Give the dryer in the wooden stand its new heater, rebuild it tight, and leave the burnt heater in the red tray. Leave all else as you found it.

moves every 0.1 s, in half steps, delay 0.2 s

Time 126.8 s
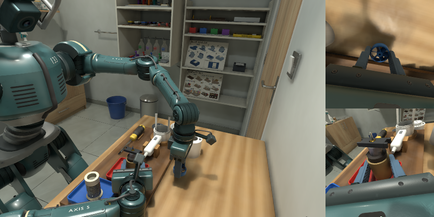C526 R482615375488523597599500512045e417591299 L521626373499600501464500407044e489553438

L500512500
L500504500
hold
hold
L500500500500500500513
hold
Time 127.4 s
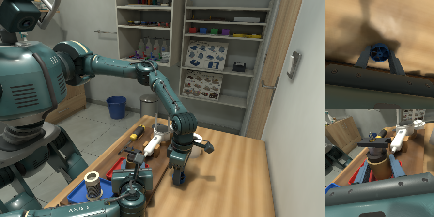C526 R482615375488523597599500512045e417591299 L521631373499600501464500407044e489556437

hold
hold
L500492500
L500476500
L500448500
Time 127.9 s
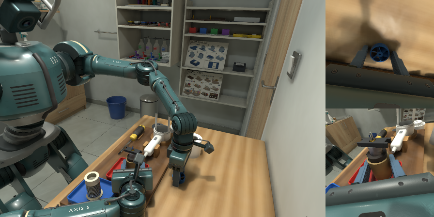C526 R482615375488523597599500512045e417591299 L521630373499600501464500407057e489555437

L502420501
L500398500e500444513
L494388500e497434509
Re501496496 L473394499500500500496
L443414498
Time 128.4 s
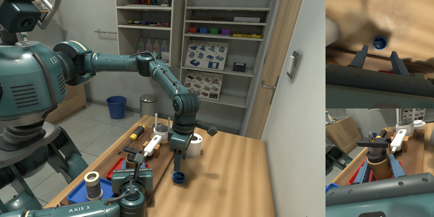C526 R482616375488523597599500512045e417591299 L521608373500600500464500407057e489543440

L415440499500500500492
L396472498
L386492497501500503494
L388500497e497482509
L404502499e496482500
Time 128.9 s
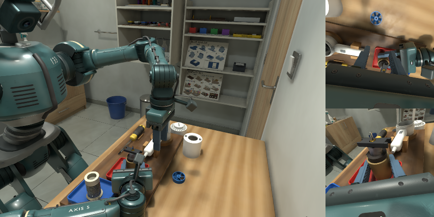C526 R482615375488523597599500512045e417590299 L499595372500600500464500407041e488534446

L434502499
L465500498
L485500499
hold
hold
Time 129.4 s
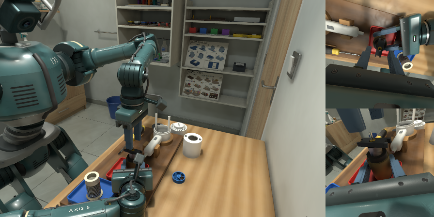C526 R482616375488523597599500512045e417590299 L483595371500600500464500407041e487531446

hold
L501512498500502500495
L500526500
L500536500
L500540500
L500536500
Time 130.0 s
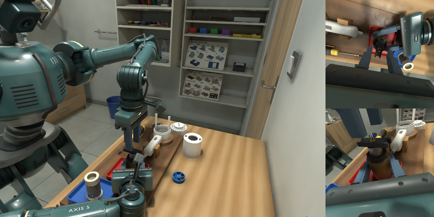C526 R482616375488523597599500512045e417590299 L483598371500600500463500407036e488534446

L499530502
L500516500
L500506500
hold
L500500500500500500476
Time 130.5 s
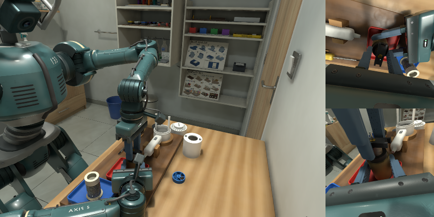C526 R482616375488523597599500512045e417590299 L483606371500600500463500407036e489537445

hold
hold
hold
hold
hold
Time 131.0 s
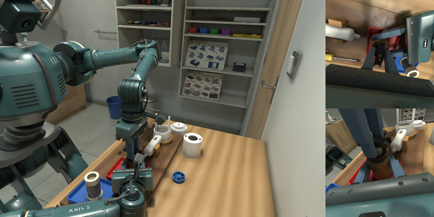C526 R482616375488523597599500512045e417590299 L483606371500600500463500407022e489537445

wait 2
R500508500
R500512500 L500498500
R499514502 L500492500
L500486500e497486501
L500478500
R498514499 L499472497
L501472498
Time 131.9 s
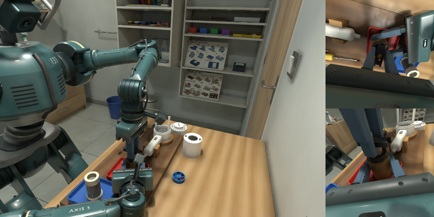C526 R482616375488522597599499512045e417591299 L483605371500600500463500407022e488536445

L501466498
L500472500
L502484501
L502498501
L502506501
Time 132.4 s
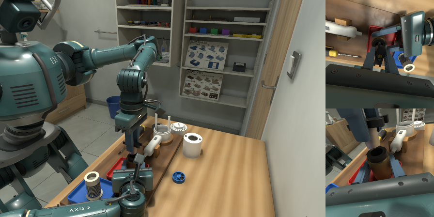C526 R482616375488522597599499512045e417591299 L483598371500600500463500407024e488533446

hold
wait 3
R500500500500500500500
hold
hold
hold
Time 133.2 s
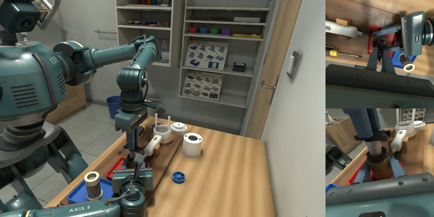C526 R482615375488522597599499512045e417591299 L483598371500600500463500407012e488533446

hold
L500500500500500500524
hold
hold
hold
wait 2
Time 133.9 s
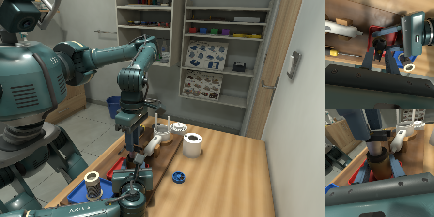C526 R482616375488522597599499512045e417591299 L483598371500600500463500407036e488533446

L500502500
L500510500
L500520500
L499524502
L499524502
L500516500
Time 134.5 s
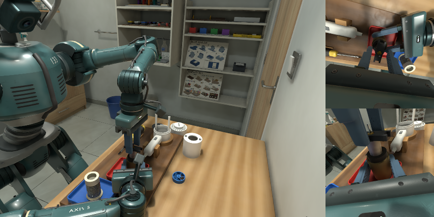C526 R482616375488522597599499512045e417591299 L483601371500600500463500407036e488535446

hold
L500500500
L500500500500500500474
hold
hold
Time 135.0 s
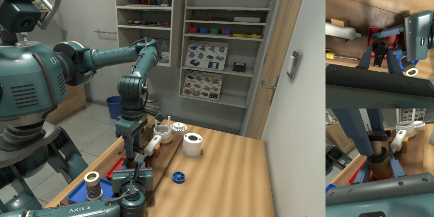C526 R482616375488522597599499512045e417591299 L483603372500600500463500407036e488536446

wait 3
R500504500
R500508500
L502494501
L502488501
L500482500
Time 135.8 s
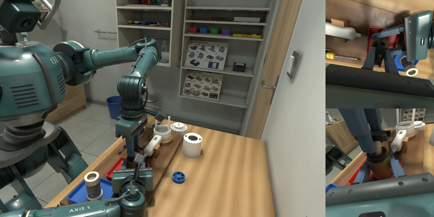C526 R482616375488522597599499512045e417591299 L483603371500600500463500407022e488536446

L500480500
L502484501
L502486501
L500490500
hold
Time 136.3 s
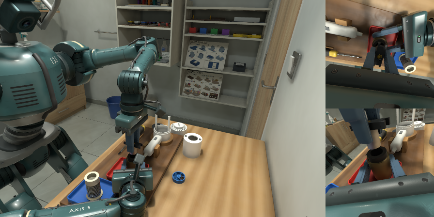C526 R482616375488522597599499512045e417591299 L483599372500600500463500407022e488534446

hold
hold
L485502501
R500506500 L465502502e497488497
R500490500 L432502505
R500468500 L406502506
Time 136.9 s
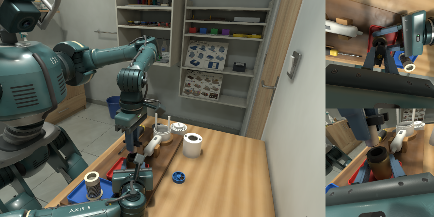C526 R482616375488522597599499512045e417591299 L481598372500600500463500407022e488533446

R500436500 L393500507
R501418498 L397500507e491482471
R501420498 L421502507
R495436496500502500500 L451502505
R479466482496512500500 L478500502
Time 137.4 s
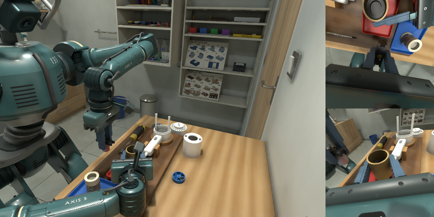C526 R482602375489522597599499512045e418585295 L456599373500600500463500407022e486529440

R461492467489524500500
R445504452485534501500
R437506445484538503500
R432506441484540503500 L500500500
R432506443483538505500e381448448 L500500500501500498500
